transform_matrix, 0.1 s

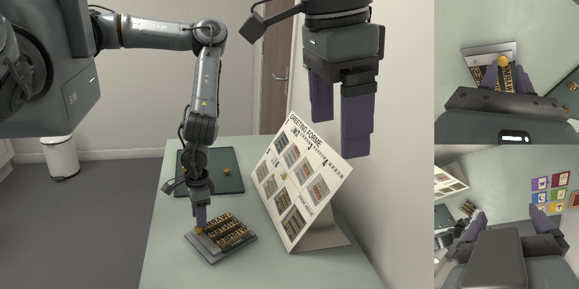R 512 -358 532, 15 -1 -99, -1 -100 1, 94. L 325 45 75, 1 0 -100, -25 97 0, 38. Base. Camera 348 -714 697, 4 89 -45, 100 -6 -2
right matrix: 0.989 -0.009 0.147 0.512 -0.007 -1.000 -0.013 -0.358 0.147 0.011 -0.989 0.532; gripper: 0.094
left matrix: -0.969 -0.246 0.005 0.325 -0.246 0.969 -0.003 0.045 -0.004 -0.004 -1.000 0.075; gripper: 0.038
base: 0.000 0.000 0.000

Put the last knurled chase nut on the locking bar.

right matrix: 0.989 -0.009 0.147 0.512 -0.007 -1.000 -0.013 -0.358 0.147 0.012 -0.989 0.533
left matrix: -0.881 -0.473 0.006 0.338 -0.473 0.881 -0.001 0.085 -0.004 -0.004 -1.000 0.084
